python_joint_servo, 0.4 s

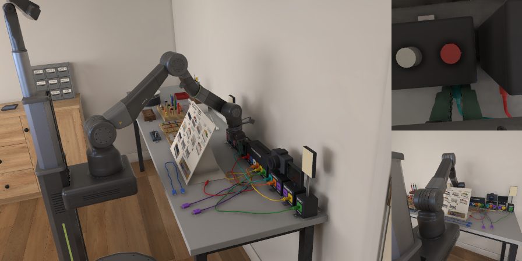R joints -8 64 64 -3 42 14, 725 25 845, 17 -1 -98, -6 -100 0, 11. Torso joints 513. Base. Camera 24 -1458 1619, 28 89 -37, 94 -33 -7
arm.servo_j([-0.148, 1.122, 1.112, -0.056, 0.734, 0.246])
arm.gripper.move(0.011)
torso.move(0.513)
base.move(0.000, 0.000, 0.000)

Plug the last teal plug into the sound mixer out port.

arm.servo_j([-0.148, 1.121, 1.113, -0.055, 0.734, 0.246])
arm.gripper.move(0.030)
base.move(-0.001, 0.000, 0.000)
